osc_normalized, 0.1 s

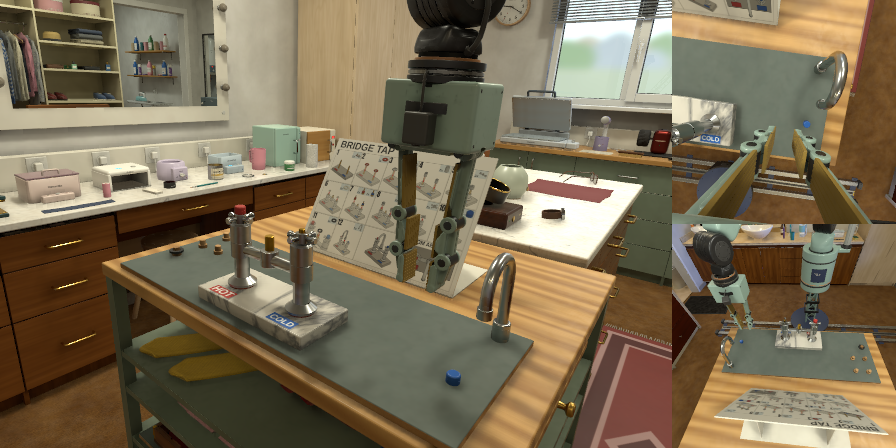R 830 -434 1026, -1 2 -100, -1 -100 -2, 33. Camera 323 -681 1257, 75 59 -30, 63 -78 4

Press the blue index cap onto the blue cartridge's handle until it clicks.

[0.005, -0.089, -0.127, 0.000, 0.000, 0.000, 0.63]
